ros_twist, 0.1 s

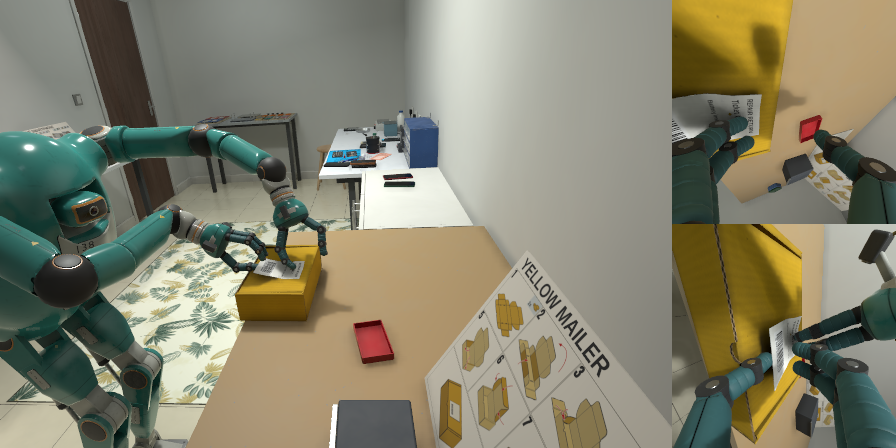R 583 -18 906, 87 0 -50, 50 0 87, 21, tips 0 -21 146, 12 17 146, -12 17 146. L 710 -20 914, 38 -44 -81, 92 11 38, 69, tips 0 42 145, 12 -47 146, -12 -41 146. Base. Camera 899 -845 1357, -12 91 -39, 99 10 -7

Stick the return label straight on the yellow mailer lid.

right_twist: {linear: {x: -0.080, y: -0.061, z: 0.039}, angular: {x: 0.00, y: 0.00, z: 0.00}}
right_gripper: {position: 0.031}
right_thumb: {thumb_x: 0.000, thumb_y: -0.073, thumb_z: -0.006}
right_index: {index_x: 0.000, index_y: 0.069, index_z: 0.000}
right_middle: {middle_x: 0.000, middle_y: 0.069, middle_z: 0.000}
left_twist: {linear: {x: 0.000, y: 0.000, z: 0.000}, angular: {x: 0.00, y: 0.00, z: 0.00}}
left_gripper: {position: 0.074}
left_thumb: {thumb_x: 0.000, thumb_y: 0.000, thumb_z: 0.000}
left_index: {index_x: 0.000, index_y: 0.000, index_z: 0.000}
left_middle: {middle_x: 0.000, middle_y: 0.000, middle_z: 0.000}
cmd_vel: {linear: {x: 0.000, y: 0.000}, angular: {z: 0.00}}
